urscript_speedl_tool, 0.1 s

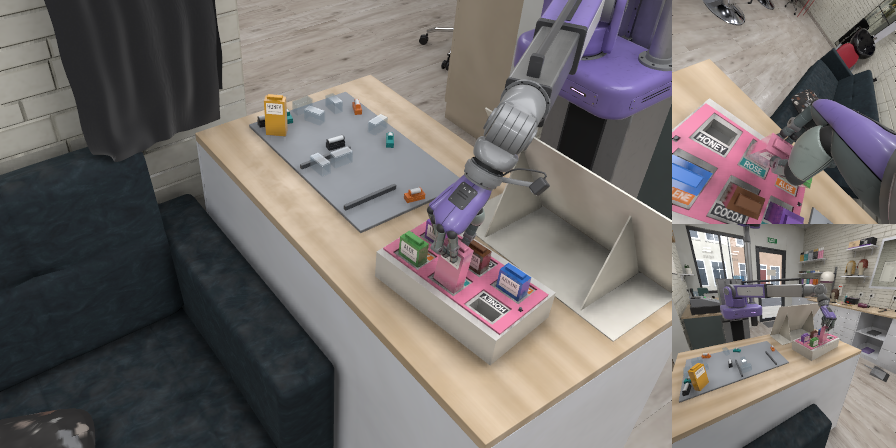R 215 828 889, 5 99 15, -78 13 -62, 20, tips 14 26 122, 23 61 123, 6 62 123, -8 29 64, -17 31 57. Base. Camera 1869, 1 65 76, 100 -1 0

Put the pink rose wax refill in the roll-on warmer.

speedl(in_tool([-0.007, 0.002, 0.018, -0.02, 0.09, -0.01]), a=5)
rq_move(240)
set_thumb([0.000, 0.000, 0.000])
set_index([0.000, 0.000, 0.000])
set_middle([0.000, 0.000, 0.000])
set_ring([0.000, 0.000, 0.000])
set_little([0.000, 0.000, 0.000])
set_base([0.000, 0.000, 0.00])
